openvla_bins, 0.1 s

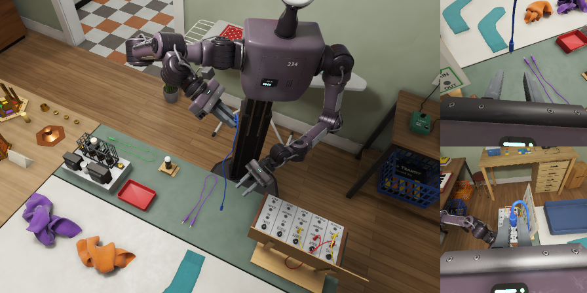R 35 -72 853, 74 63 23, -42 71 -56, 10. L 88 173 1201, -71 69 15, -57 -68 46, 34. Base. Camera 1277, 7 -59 -80

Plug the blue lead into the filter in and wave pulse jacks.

128 128 128 128 128 128 1 128 128 128 128 128 128 78 128 128 128
